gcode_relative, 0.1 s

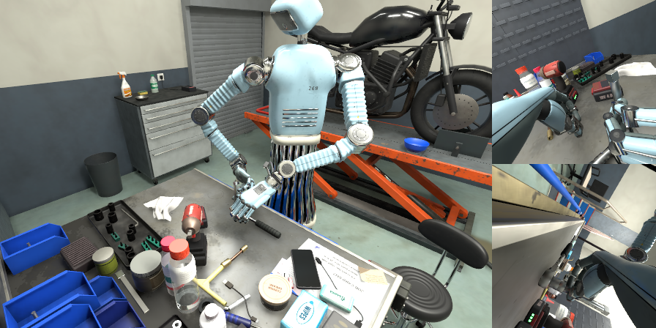R 245 -273 74, 72 -67 -20, 68 73 0, 7, tips 14 75 126, 25 97 127, 6 99 127, -11 99 122, -27 94 106. L 343 -253 74, -21 -15 -97, -57 82 0, 15, tips 16 -75 127, 24 -104 127, 6 -107 127, -11 -99 123, -28 -101 106. Camera 1131 -254 702, -89 2 -46, 2 100 -1

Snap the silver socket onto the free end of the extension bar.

T1 G91 G1 X0.1 Y-0.1 Z-1.9 A0.0 B0.0 C0.0 S0.0
T2 G91 G1 X-2.7 Y-0.8 Z7.9 A0.2 B-0.5 C-2.5 S0.0
